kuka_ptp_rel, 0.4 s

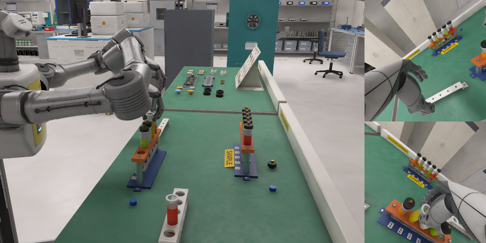R joints 89 49 -56 118 -111 112 -82, 521 -95 185, 0 0 -100, 94 -34 0, 19, tips 16 32 135, 26 66 135, 6 68 136, -11 46 60. L joints 67 67 -37 135 73 -92 63, 559 194 222, 0 0 -100, -96 27 0, 69, tips 12 -8 134, 26 -93 136, 7 -94 136, -11 -44 71. Torso joints 574. Base. Camera 397 -1249 567, 19 92 -33, 98 -21 0

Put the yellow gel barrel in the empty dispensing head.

R: PTP_REL {A1 -2.12, A2 -0.48, A3 -1.76, A4 1.42, A5 -2.39, A6 -1.23, A7 1.51}
R: GRIP(3.7)
R: SET_thumb({thumb_x -0.5, thumb_y -7.1, thumb_z 1.8})
R: SET_index({index_x 0.4, index_y 3.1, index_z 0.6})
R: SET_middle({middle_x 0.1, middle_y 3.2, middle_z 1.2})
L: GRIP(68.7)
